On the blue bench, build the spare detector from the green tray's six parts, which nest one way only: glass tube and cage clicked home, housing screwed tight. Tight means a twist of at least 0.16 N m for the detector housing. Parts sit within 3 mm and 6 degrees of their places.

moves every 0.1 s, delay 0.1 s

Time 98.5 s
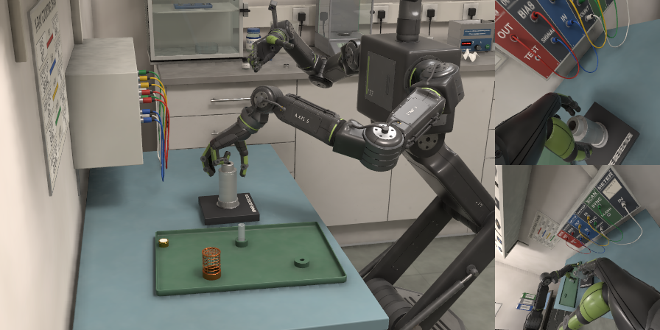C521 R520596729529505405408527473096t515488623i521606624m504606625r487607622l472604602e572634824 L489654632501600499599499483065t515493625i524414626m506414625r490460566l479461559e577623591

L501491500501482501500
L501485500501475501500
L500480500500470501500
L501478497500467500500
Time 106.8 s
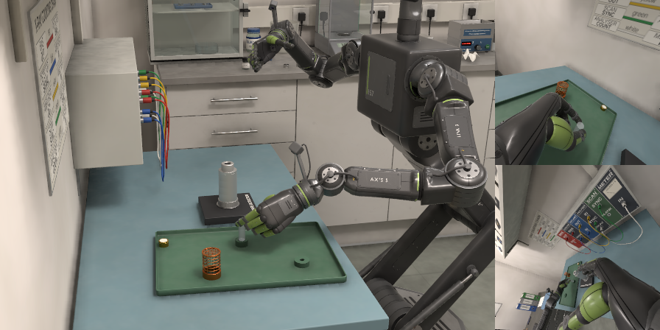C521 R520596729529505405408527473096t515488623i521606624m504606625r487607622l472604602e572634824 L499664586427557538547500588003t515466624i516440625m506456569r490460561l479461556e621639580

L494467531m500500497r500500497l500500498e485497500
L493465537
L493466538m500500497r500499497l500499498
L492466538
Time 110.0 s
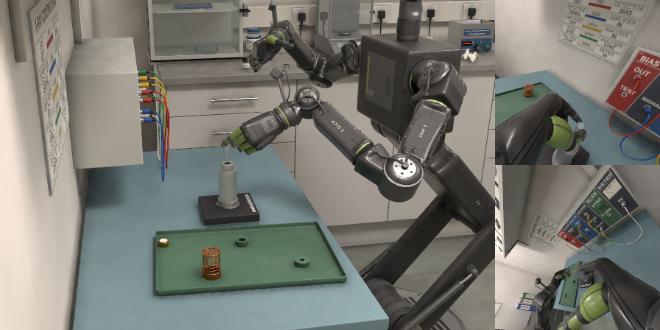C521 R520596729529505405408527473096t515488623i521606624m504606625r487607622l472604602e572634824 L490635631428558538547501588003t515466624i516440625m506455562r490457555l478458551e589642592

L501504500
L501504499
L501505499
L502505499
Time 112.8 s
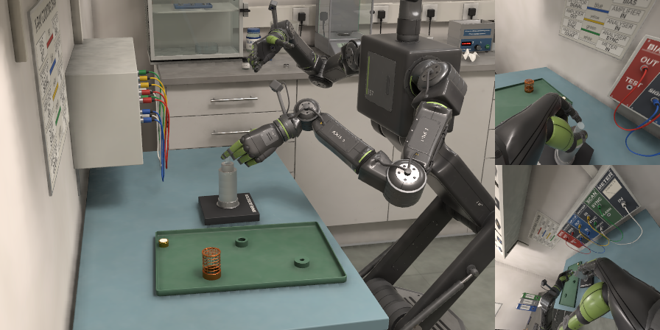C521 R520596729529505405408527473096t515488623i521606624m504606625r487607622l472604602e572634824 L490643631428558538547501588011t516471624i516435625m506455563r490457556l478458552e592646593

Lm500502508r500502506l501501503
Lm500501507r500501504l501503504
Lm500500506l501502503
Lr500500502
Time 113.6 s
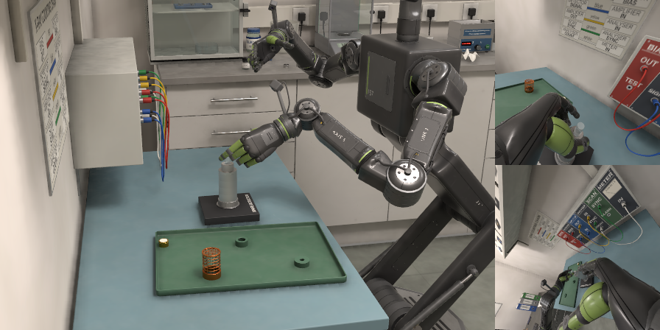C521 R520596729529505405408527473096t515488623i521606624m504606625r487607622l472604602e572634824 L491641631428558538547501588024t515480624i515426625m506457574r490460565l479462559e592645593

L507474496
L504469494500499500500
L494480484500495499500
L484495473499492498500e491491500
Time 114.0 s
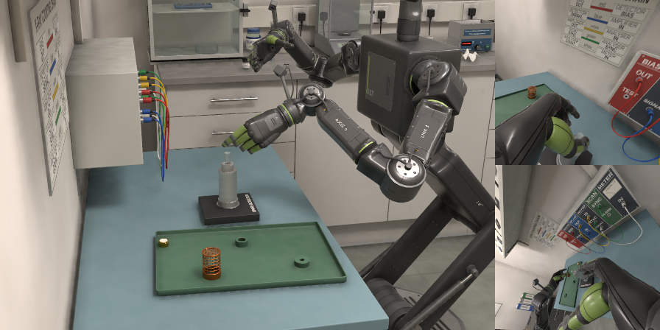C521 R520596729529505405408527473096t515488623i521606624m504606625r487607622l472604602e572634824 L491631627427559535544501590024t515480624i515426625m506457574r490460566l478461559e589641591

L479511468499490497500e493496502
L478523467500489497500e494502505
L478528468500489498500e494505507
L478529468499489498500e492505509
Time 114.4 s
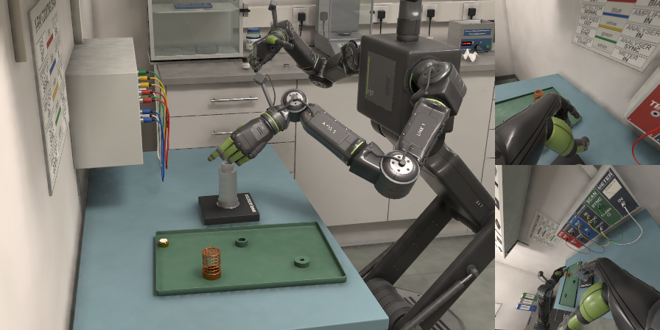C521 R520596729529505405408527473096t515488623i521606624m504606625r487607622l472604602e572634824 L481640612425563523529500596024t515480624i515426625m506457574r490460566l478461559e586641593

L478529469499489497500e489504511
L478530470500489497500e487503512
L477530470500489498500e485502514
L477531471499490498500e483501516
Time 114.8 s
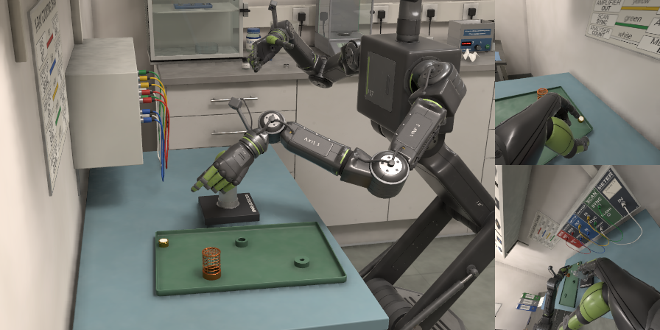C521 R520596729529505405408527473096t515488623i521606624m504606625r487607622l472604602e572634825 L470654598426566511514499599024t515480624i515426625m506457574r490460566l478461559e581642598

L477531472499490498500e480498518
L478530474499491498500
L480527478500492498500
L483522484500494499500
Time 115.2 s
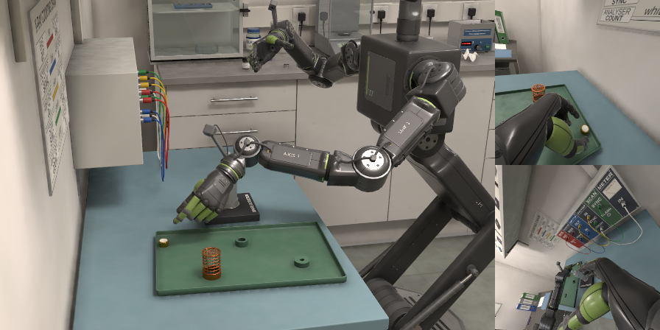C521 R520596729529505405408527473096t515488623i521606624m504606625r487607622l472604602e572634824 L460667587428569501500500600024t515480624i515426625m506457574r490460566l478461559e571640607

L488515491
L493510495499498500500
hold
L500500500
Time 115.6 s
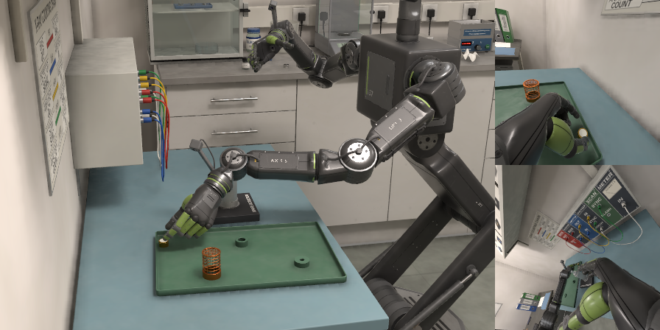C521 R520596729529505405408527473096t515488623i521606624m504606625r487607622l472604602e572634824 L456673584428569497497501600024t515480624i515426625m506457574r490460566l478461559e567639612

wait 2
Lt500499500i500501500
L500501500t500496500i500504500r500500499
L499503500t500499500i500501500r499500500
L498503500r499500500
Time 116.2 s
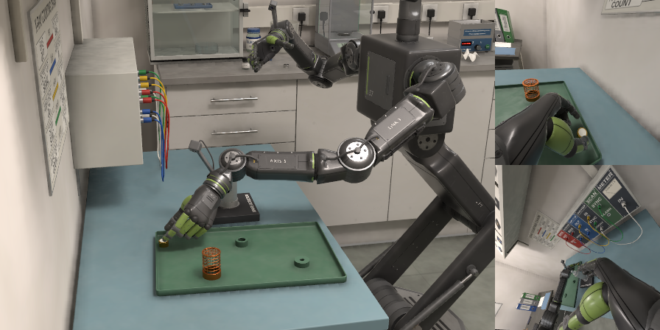C521 R520596729529505405408527473096t515488623i521606624m504606625r487607622l472604602e572634824 L456674584428569497497501600020t515478624i515428625m506457574r490460566l478461559e566638613

L498503500r500500501
L499504500r501500500
L499504500501500500500
L499503500
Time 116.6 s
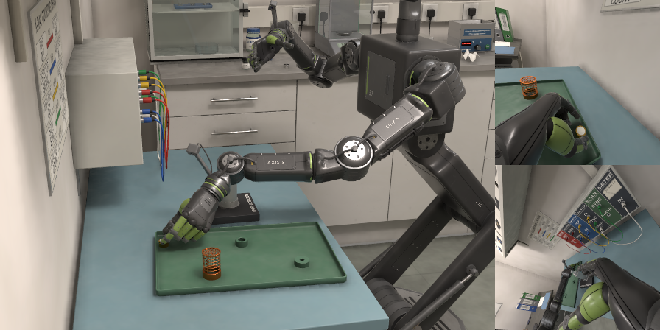C521 R520596729529505405408527473096t515488623i521606624m504606625r487607622l472604602e572634824 L455676584428569498497500600022t515479624i515427625m506457574r490460566l478461559e565638615

L499503500
L499504500
L500504500
L501504500
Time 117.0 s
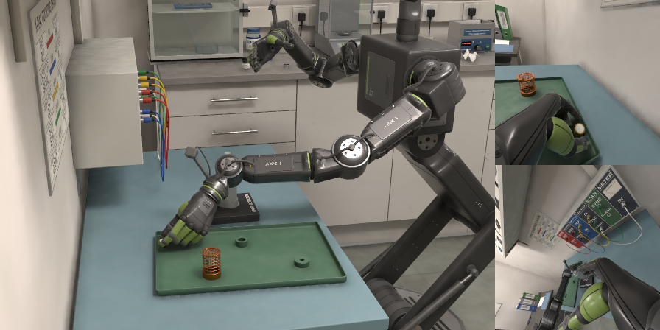C521 R520596729529505405408527473096t515488623i521606624m504606625r487607622l472604602e572634824 L454678585428569498497500600022t515479624i515427625m506457574r490460566l478461559e564638616

L502505499
L501504499
L501504500
L501499500
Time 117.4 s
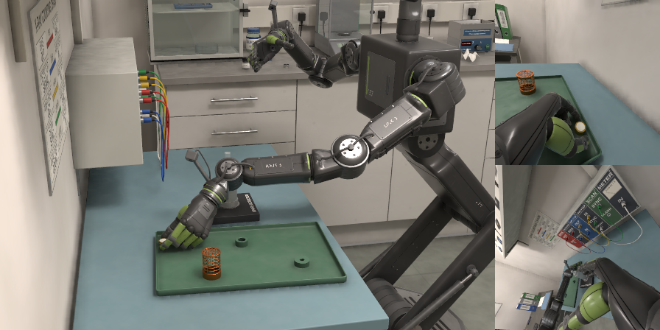C521 R520596729529505405408527473096t515488623i521606624m504606625r487607622l472604602e572634824 L454680584428569498497500600022t516478624i515427625m506457574r490460566l478461559e563638617

Lt499501500
Lt498501500
Lt499501500
Lt499501500
hold
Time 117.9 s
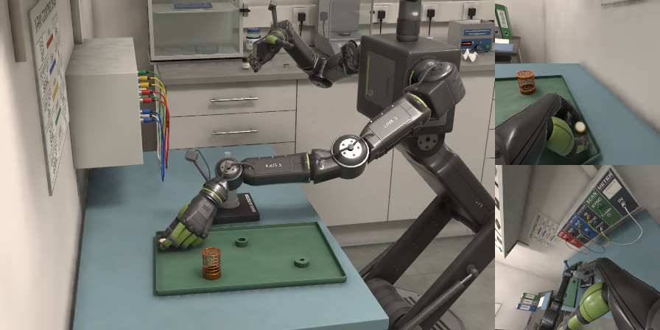C521 R520596729529505405408527473096t515488623i521606624m504606625r487607622l472604602e572634824 L454679584428569498497500600022t516479624i515427625m506457574r490460566l478461559e563638617

Lt499496500i499505500
hold
Lt500495500i500505500
Lt499495500i500506500
Lt499496500
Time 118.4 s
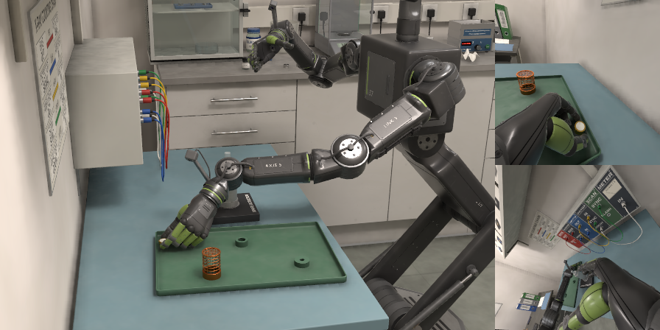C521 R520596729529505405408527473096t515488623i521606624m504606625r487607622l472604602e572634824 L454679585428569498497500600015t516475624i515432626m507457574r490460566l478461559e563638617

Lt499496500i500506500
Lt500495500i501506500
Lt500495500i501506500
Lt499498499i500503499
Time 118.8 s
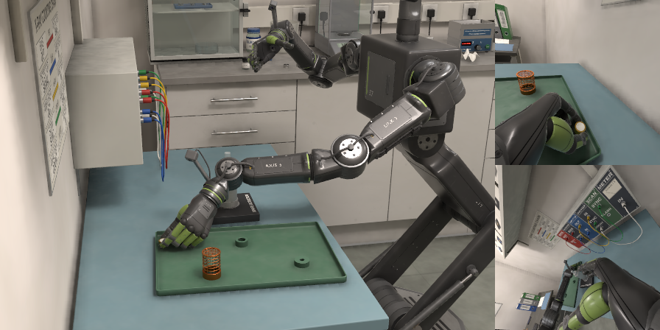C521 R520596729529505405408527473096t515488623i521606624m504606625r487607622l472604602e572634824 L454679585428569498497500600010t516472625i515437626m507457574r490460566l478461559e563638617

Lt500493498i501507498m500500499r500500499l500500499
Lt500490497i501510497m500500497r500500497l501500497
Lt500493498i501505498
L501496499m500500497r500500497
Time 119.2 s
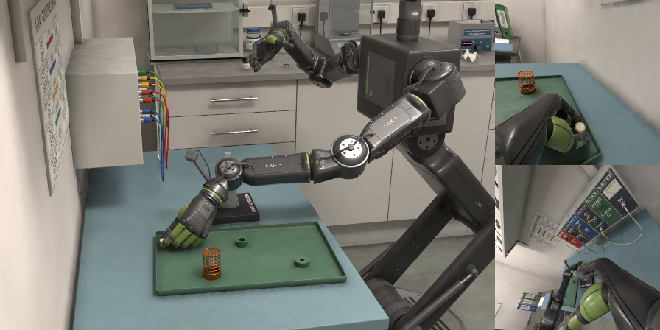C521 R520596729529505405408527473096t515488623i521606624m504606625r487607622l472604602e572634824 L454679585428569498497500600009t516472624i515439626m507456572r491460564l479461557e563638617

L502489499m500500497r500500497l500500498
L502479501m500500497l500500498
L505470505500502500500
L510464510500504500500i501506499m500500497r499499498l500499498
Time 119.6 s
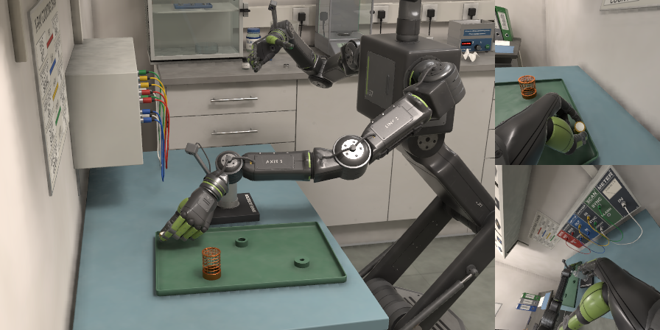C521 R520596729529505405408527473096t515488623i521606624m504606625r487607622l472604602e572634824 L455671586428569499498500600009t516471624i516438625m507456569r491460561l479461555e565638613

L518464519500507500500t500493498i501507498
L524466528500509500500t500492498i501509498m500500497r500499498e522507477
L526467531500511500500t501491498i501510497m500500497r500499498l500499498e521504478
L527468532500511500500t501489498i501511497r500499498e518502482
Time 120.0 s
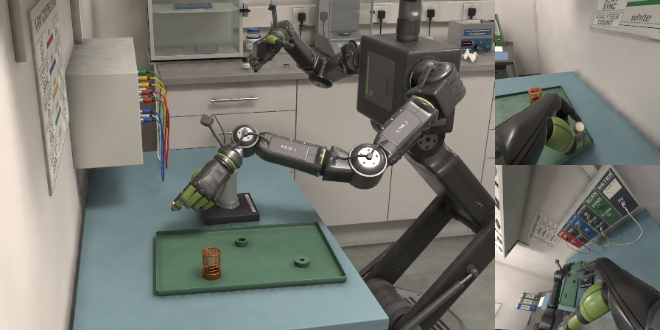C521 R520596729530505405408527473096t515488623i521606624m504606625r487607622l472604602e572634824 L464656597428569507511500599009t515471624i515438625m507456565r490459559l478459553e574640604

L527469533500511500500t502488497i502512496m500499498r500499498e515500485
L527470533500512500500t502487497l500499499
L527470533501512500500r500499499
L528471534501512500500i502512496r499499499
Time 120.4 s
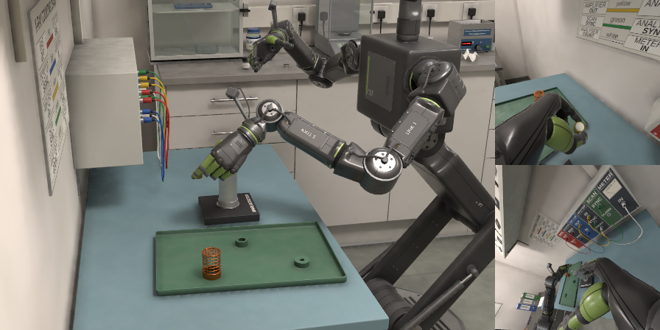C521 R520596729530505405408527473096t515488623i521606624m504606625r487607622l472604602e572634824 L475642612430569519527501596009t516471624i516439625m507455563r490458557l478458551e580640598

L528473535500512499500m500500499
L527478534500512499500e504495493
L525485531500511500500e505497494
L521494524500509500500e505501497
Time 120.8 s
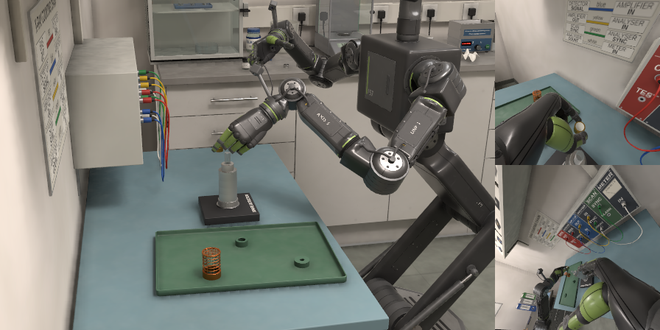C521 R520596729530505405408527473096t515488623i521606624m504606625r487607622l472604602e572634824 L487633627435569530543501590009t516471624i516439625m507455563r489457556l478458551e582639595

L512504514e505505499
L505509506501502500500t501489497i501510497
L502506502t501493498i501506498
Lt500495499i500505499m500500501
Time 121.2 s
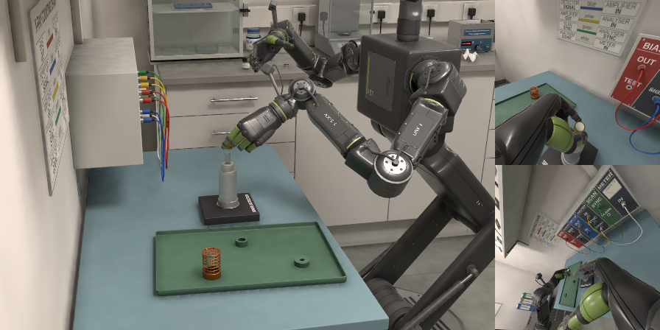C521 R520596729529505405408527473096t515488623i521606624m504606625r487607622l472604602e572634824 L490636631436569534547500588009t516471624i515438625m507455562r489457556l478458551e584641595

Lm500500502r500500501l501501501
Lm500500503
Lt501495499r500500502l501501502
hold
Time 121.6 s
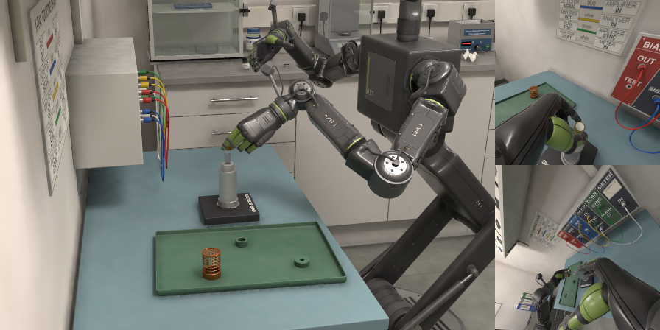C521 R520596729529505405408527473096t515488623i521606624m504606625r487607622l472604602e572634824 L490636631436569534547500588010t516471624i515438626m507455565r490458558l479459552e584641595

hold
hold
L501500499
L500501500499500499500
L500502500
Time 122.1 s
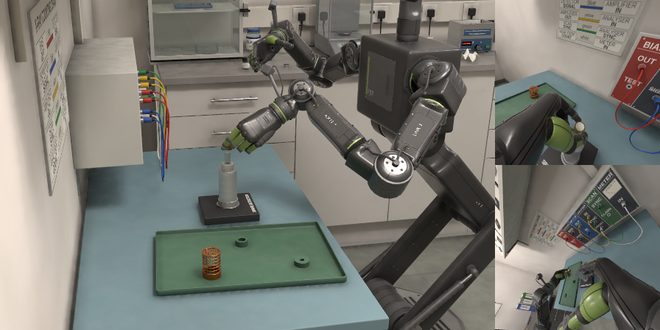C521 R520596729529505405408527473096t515488623i521606624m504606625r487607622l472604602e572634824 L490636631436569534547500588010t516471624i515438626m507455565r490458559l479459553e584641595

L500502500
L501503500
L501503500
L501503500
